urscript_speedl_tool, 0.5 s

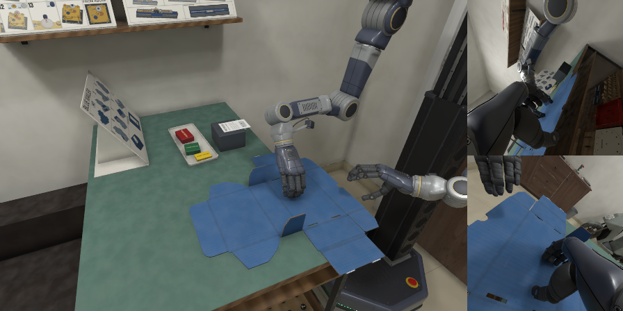R 175 569 638, -1 100 0, 28 0 -96, 54, tips 15 11 125, 22 80 125, 4 81 125, -12 82 122, -28 84 109. L 377 551 610, -70 69 17, 52 66 -54, 61, tips 15 -9 124, 21 -84 125, 4 -85 126, -12 -85 122, -27 -87 109. Base. Camera 1387, -1 57 82, 100 2 0

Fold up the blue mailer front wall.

speedl(in_tool([-0.002, -0.001, 0.003, 0.00, 0.00, 0.00]), a=5) # right
rq_move(111) # right
set_thumb([0.000, 0.000, 0.000]) # right
set_index([0.000, 0.000, 0.000]) # right
set_middle([0.000, 0.000, 0.000]) # right
set_ring([0.000, 0.000, 0.000]) # right
set_little([0.000, 0.000, 0.000]) # right
speedl(in_tool([-0.019, -0.008, 0.060, 0.08, -0.06, -0.01]), a=5) # left
rq_move(94) # left
set_thumb([0.000, 0.000, 0.000]) # left
set_index([0.000, 0.000, 0.000]) # left
set_middle([0.000, 0.000, 0.000]) # left
set_ring([0.000, 0.000, 0.000]) # left
set_little([0.000, 0.000, 0.000]) # left
set_base([0.000, 0.000, 0.000])
